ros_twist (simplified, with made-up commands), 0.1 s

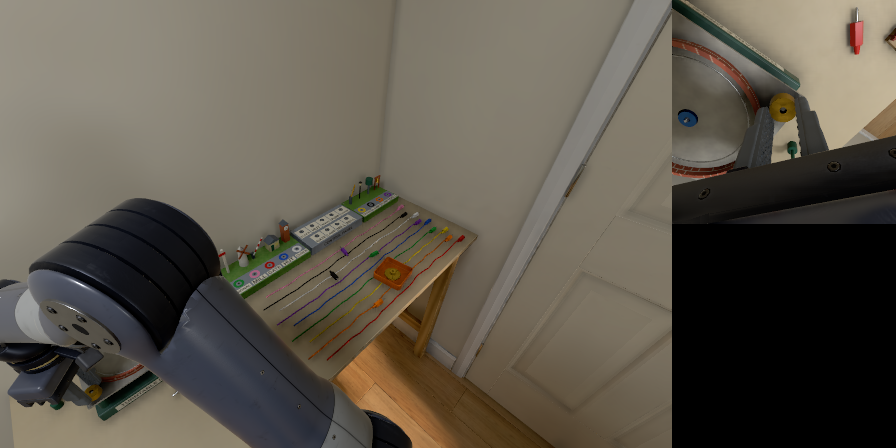R 475 272 868, 0 1 -100, -81 58 1, 23. Base. Camera 6 98 1428, 59 -52 -62, -66 -75 0

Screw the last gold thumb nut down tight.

twist: {linear: {x: 0.000, y: 0.000, z: 0.000}, angular: {x: 0.00, y: 0.00, z: 0.00}}
gripper: {position: 0.038}
cmd_vel: {linear: {x: 0.000, y: 0.000}, angular: {z: 0.00}}
